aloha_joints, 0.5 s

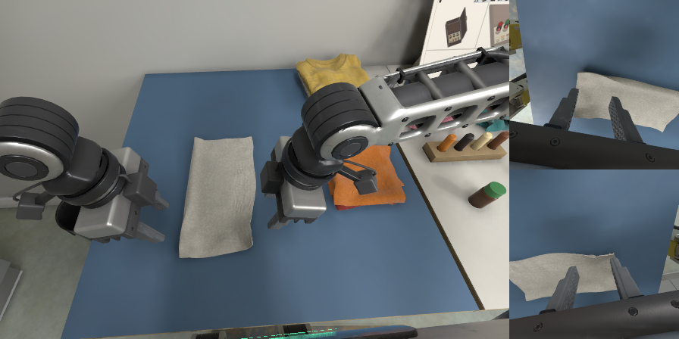R joints 86 38 -103 132 73 -67 8, 297 -55 167, 5 25 -97, -100 2 -4, 46. L joints 91 57 -108 139 78 -65 -8, 289 135 172, 3 -23 -97, 100 -1 3, 45. Torso joints 445. Base. Head -5 55. Camera 112 -6 547, 57 -5 -82, -9 -100 0
[1.593, 0.987, -1.880, 2.419, 1.358, -1.136, -0.138, 0.41, 1.503, 0.663, -1.791, 2.311, 1.275, -1.174, 0.135, 0.42, 0.445, 0.000, 0.000, 0.000, -0.088, 0.959]

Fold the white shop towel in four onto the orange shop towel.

[1.505, 0.922, -1.930, 2.422, 1.193, -1.101, -0.030, 0.41, 1.454, 0.496, -1.828, 2.242, 1.194, -1.160, 0.257, 0.42, 0.442, 0.000, 0.000, 0.000, -0.088, 0.959]
